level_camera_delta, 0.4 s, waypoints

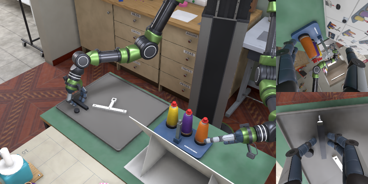R -312 943 1075, 3 100 4, 65 -5 76, 28, tips 0 -23 145, 12 22 147, -12 22 147. L 310 829 716, -71 62 34, -69 -53 -49, 126, tips 0 75 145, 12 -74 147, -12 -74 147. Base. Camera 1787, 0 63 77, 100 0 0

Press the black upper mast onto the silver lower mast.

R500500500500500500484t500508500i500492500m500491500 B500500500
